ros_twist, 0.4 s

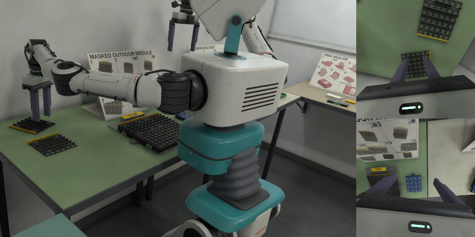R 570 -270 312, 0 0 -100, -9 -100 0, 128. L 614 381 55, -1 -1 -100, -53 85 0, 50. Base. Camera -501 755 551, 66 -65 -38, -66 -74 13

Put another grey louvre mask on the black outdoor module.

right_twist: {linear: {x: 0.000, y: 0.000, z: 0.000}, angular: {x: 0.00, y: 0.00, z: 0.00}}
right_gripper: {position: 0.128}
left_twist: {linear: {x: 0.005, y: 0.008, z: -0.041}, angular: {x: 0.00, y: 0.00, z: 0.04}}
left_gripper: {position: 0.050}
cmd_vel: {linear: {x: 0.000, y: 0.000}, angular: {z: 0.000}}
